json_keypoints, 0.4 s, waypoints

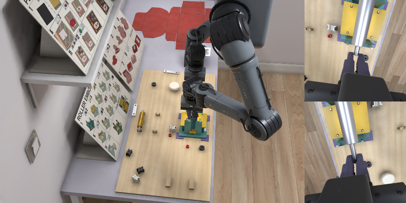R 150 -92 168, 0 13 -99, 100 0 0, 9. L 150 72 170, 0 -14 -99, -100 -1 0, 9. Base. Camera 108 1310 1498, 12 -70 -71, -99 -14 -3
{"right": {"points": [150.3, -108.4, 286.8, 135.6, -92.2, 167.9, 165.1, -92.2, 167.9]}, "left": {"points": [149.7, 88.0, 288.7, 135.2, 71.6, 169.8, 164.7, 71.8, 169.8]}, "base": [0.0, 0.0, 0.000]}

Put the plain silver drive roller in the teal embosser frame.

{"right": {"points": [142.5, -109.4, 246.4, 132.1, -92.8, 127.6, 152.5, -92.7, 127.6]}, "left": {"points": [141.5, 87.6, 249.4, 131.5, 71.2, 130.5, 151.7, 71.2, 130.5]}, "base": [-0.1, 0.1, 0.000]}
